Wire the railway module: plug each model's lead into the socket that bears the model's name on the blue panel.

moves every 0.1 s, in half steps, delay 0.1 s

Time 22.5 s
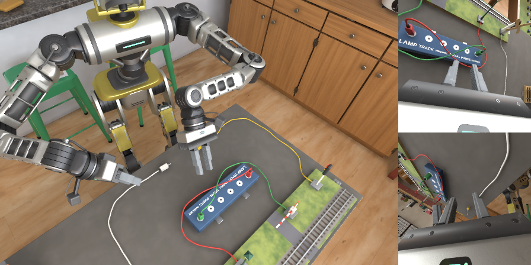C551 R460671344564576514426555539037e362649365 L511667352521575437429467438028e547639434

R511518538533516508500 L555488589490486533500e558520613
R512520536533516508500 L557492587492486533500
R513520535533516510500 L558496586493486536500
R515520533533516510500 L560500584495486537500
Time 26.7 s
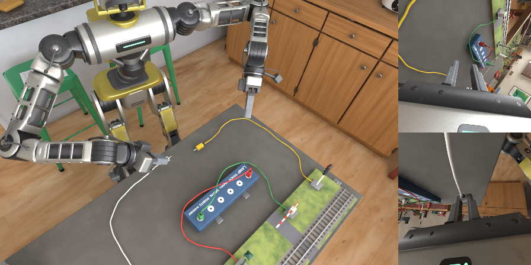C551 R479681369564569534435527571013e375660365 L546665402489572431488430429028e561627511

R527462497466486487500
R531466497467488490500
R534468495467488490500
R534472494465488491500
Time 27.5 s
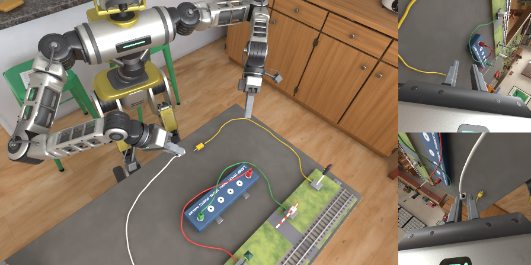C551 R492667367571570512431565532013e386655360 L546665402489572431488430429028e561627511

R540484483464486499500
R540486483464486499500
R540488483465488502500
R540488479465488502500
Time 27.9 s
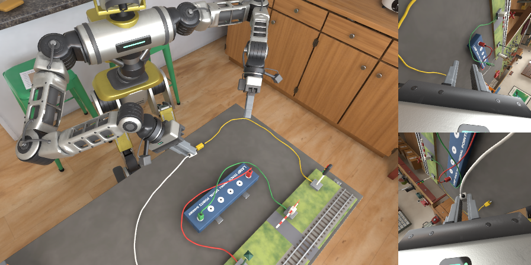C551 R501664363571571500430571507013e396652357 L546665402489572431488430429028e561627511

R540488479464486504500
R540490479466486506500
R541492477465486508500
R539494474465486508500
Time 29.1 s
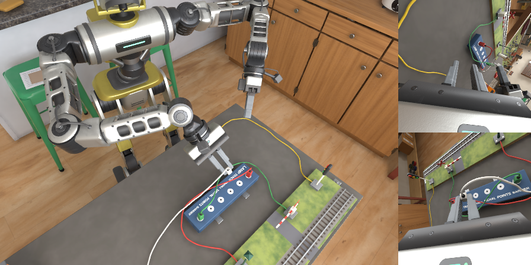C551 R527661347560573467427533439013e423635358 L546665402489572431488430429028e561627511

R529524474471486519500
R522534481473486520500
R509550493481488516500
R495562507488492510500
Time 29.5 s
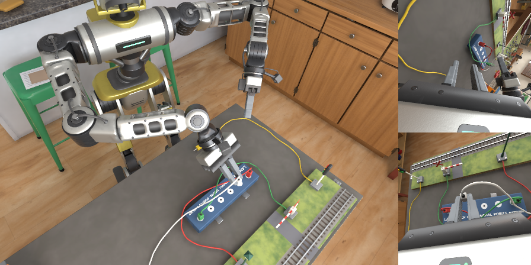C551 R532666342554573459431511428013e432632361 L546665402489572431488430429028e561627511

R483554517
R480536520
R486516514
hold
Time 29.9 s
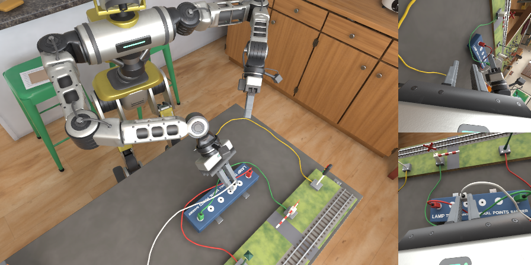C551 R531677344552573455434501425013e430637361 L546665402489572431488430429028e561627511

R500500500499500502500
R500500500
hold
R500506500
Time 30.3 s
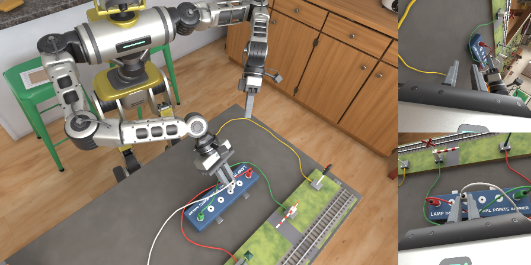C551 R530678345551573455434500425013e430637361 L546665402489572431488430429028e561627511

R500512500
R500516500
R500516500
R500522500
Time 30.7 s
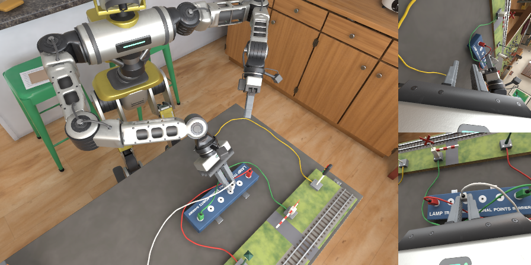C551 R530680345551574455434500425013e430638362 L546665402489572431488430429028e561627511

R499530502e500520504
R498542499e500528506
R498548499
R498548499
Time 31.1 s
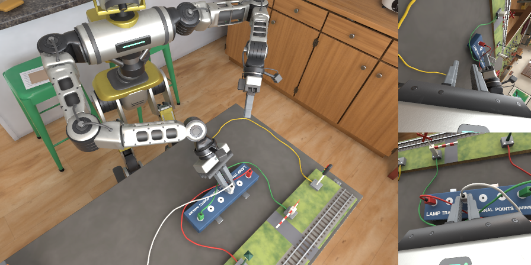C551 R530683345552572454434500425013e430641362 L545665402489571431488430430028e561627511

R498538499
R498526499
R498512499
R497504501
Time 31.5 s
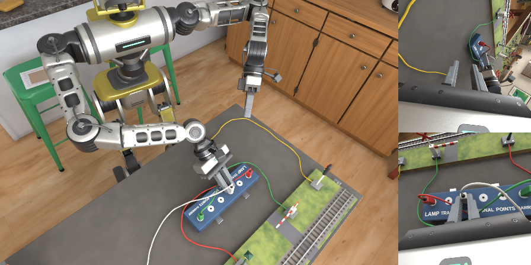C551 R530684345553571454434500425013e430642362 L545665402489571431488430430028e561627511

R497498501
R497496501
hold
hold
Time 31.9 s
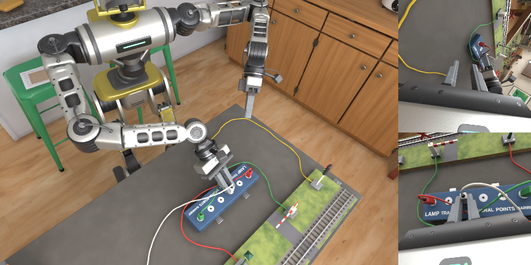C551 R530684345552573455434500425013e430641362 L546666402489572431488430429028e561627511

R497496501502500501515
hold
hold
hold
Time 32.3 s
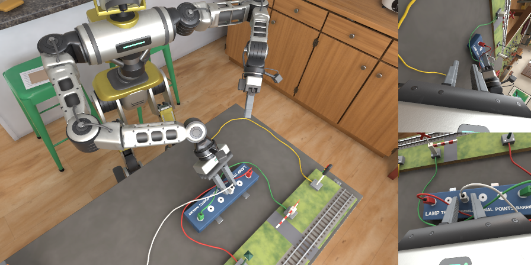C551 R530684345551573455434500425028e430641362 L546665402489572431488430429028e561627511

R497494503 L497502501501500503509
R488482510 L491504501504498508500
R471466515503502497500 L483508500508494514500
R453452519507506492500 L473512498512490519500
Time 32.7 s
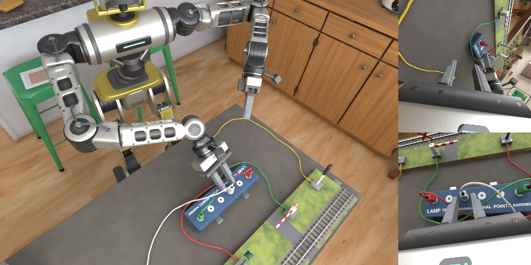C551 R529682346551573456434500425028e429640361 L545666402487572432490431429037e561627511

R434446512511510489500 L467514498514488525500
R421448500514512486500 L465516498515486529500
R413454487517512483500 L465518498517486530500
R409464475517512483500 L462520499517486530500
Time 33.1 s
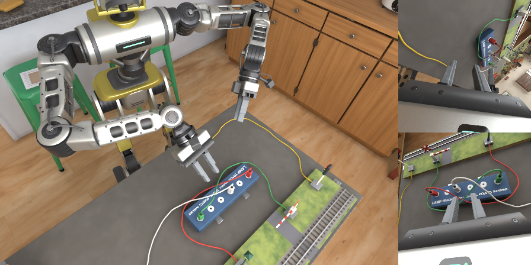C551 R513670348555572458430513430028e415637356 L538669401479576439511439421037e562630507

R409474464516512485500 L463518497517486530500
R411482458518510485500 L463518497517486530500
R413488453519510484500 L463518495517486530500
R413490448519512484500 L465520496517486530500
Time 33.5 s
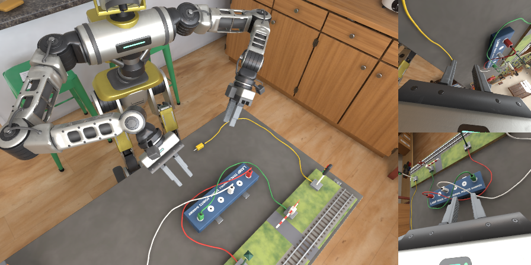C551 R494664340561570462427530439028e392637353 L530673401468577445532454417037e563635502

R416494445520512486500 L466520494515486529500
R419496442520510486500 L464520493515486529500
R422500441520510486500 L467520492517486530500e501514479
R423502444519510488500 L467518492517486530500
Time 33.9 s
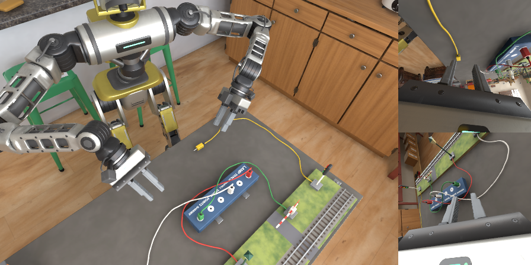C551 R476663328565568468427547451028e371637357 L522677399456575451549474417037e564639497

R436502453514508490500 L469518491516486527500
R456502464511506493500 L472520490516486527500
R476502478508502496500 L476518489512488524500
R491502490 L483516489507492515500
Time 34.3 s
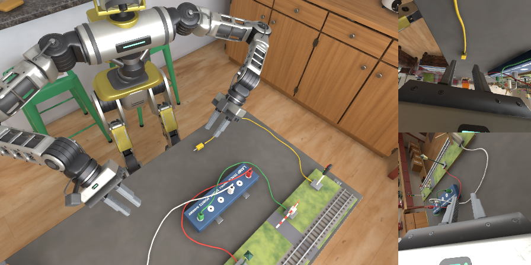C551 R464663319568567471428556460028e360635362 L515681397446570454561495421037e563643493

L488512493504498508500
R499500502500502500500
L500502500500500500500
hold
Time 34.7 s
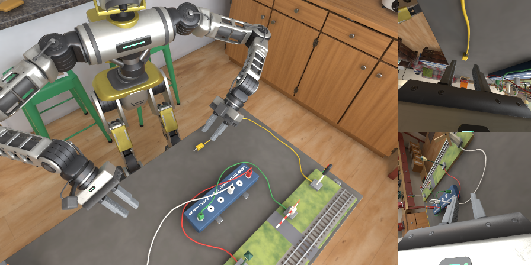C551 R463663319569567471428557461028e359635363 L513683396443569455562500422037e563645491

hold
L492510493
L482520485500498500500
L475528480
